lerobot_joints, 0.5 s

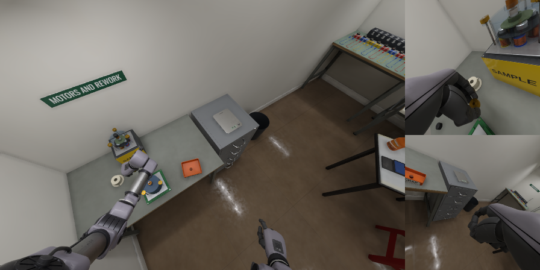R joints -44 -8 134 -2 -53 -7, 231 -251 246, 0 -1 -100, 100 0 0, 0, tips 32 78 94, 26 110 121, 5 41 64, -11 37 59, -27 36 54. L joints 2 16 70 -17 -87 118, 336 510 131, 1 1 -100, 46 -89 0, 16, tips 15 -31 124, 22 -62 126, 5 -62 125, -12 -42 56, -28 -40 51. Torso joints 702. Base. Camera 223 21 1019, 47 15 -87, 31 -95 0
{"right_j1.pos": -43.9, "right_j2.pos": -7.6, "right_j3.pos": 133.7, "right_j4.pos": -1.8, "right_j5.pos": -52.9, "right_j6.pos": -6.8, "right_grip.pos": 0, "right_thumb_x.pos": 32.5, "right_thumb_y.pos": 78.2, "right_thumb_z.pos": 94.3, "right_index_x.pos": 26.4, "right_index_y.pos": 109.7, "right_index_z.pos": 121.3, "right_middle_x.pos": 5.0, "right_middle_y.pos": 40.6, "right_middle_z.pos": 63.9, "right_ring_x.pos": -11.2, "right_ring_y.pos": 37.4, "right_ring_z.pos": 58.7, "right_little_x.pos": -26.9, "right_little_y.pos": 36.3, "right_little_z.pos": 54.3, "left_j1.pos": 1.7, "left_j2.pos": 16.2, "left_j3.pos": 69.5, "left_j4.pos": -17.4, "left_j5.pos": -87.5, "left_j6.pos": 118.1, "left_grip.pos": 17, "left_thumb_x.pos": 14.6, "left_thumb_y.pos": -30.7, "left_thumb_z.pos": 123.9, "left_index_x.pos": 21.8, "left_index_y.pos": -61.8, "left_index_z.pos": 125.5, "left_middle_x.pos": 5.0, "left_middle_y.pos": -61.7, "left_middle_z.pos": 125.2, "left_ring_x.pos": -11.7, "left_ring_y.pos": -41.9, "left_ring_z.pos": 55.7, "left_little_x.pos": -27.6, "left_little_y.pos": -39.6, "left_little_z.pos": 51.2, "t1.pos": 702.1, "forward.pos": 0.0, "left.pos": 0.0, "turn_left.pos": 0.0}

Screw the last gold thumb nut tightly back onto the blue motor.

{"right_j1.pos": -43.9, "right_j2.pos": -7.6, "right_j3.pos": 133.8, "right_j4.pos": -1.7, "right_j5.pos": -53.0, "right_j6.pos": -6.8, "right_grip.pos": 0, "right_thumb_x.pos": 32.4, "right_thumb_y.pos": 78.1, "right_thumb_z.pos": 94.3, "right_index_x.pos": 26.8, "right_index_y.pos": 109.8, "right_index_z.pos": 121.3, "right_middle_x.pos": 5.0, "right_middle_y.pos": 40.1, "right_middle_z.pos": 64.1, "right_ring_x.pos": -11.1, "right_ring_y.pos": 37.9, "right_ring_z.pos": 58.4, "right_little_x.pos": -26.6, "right_little_y.pos": 36.3, "right_little_z.pos": 54.2, "left_j1.pos": 14.2, "left_j2.pos": 13.5, "left_j3.pos": 60.1, "left_j4.pos": 0.6, "left_j5.pos": -109.7, "left_j6.pos": 158.8, "left_grip.pos": 1, "left_thumb_x.pos": 16.8, "left_thumb_y.pos": -50.5, "left_thumb_z.pos": 116.9, "left_index_x.pos": 20.7, "left_index_y.pos": -49.7, "left_index_z.pos": 121.4, "left_middle_x.pos": 5.0, "left_middle_y.pos": -51.6, "left_middle_z.pos": 121.1, "left_ring_x.pos": -11.6, "left_ring_y.pos": -41.9, "left_ring_z.pos": 55.6, "left_little_x.pos": -27.4, "left_little_y.pos": -39.7, "left_little_z.pos": 51.1, "t1.pos": 702.1, "forward.pos": 0.0, "left.pos": -0.1, "turn_left.pos": 0.0}
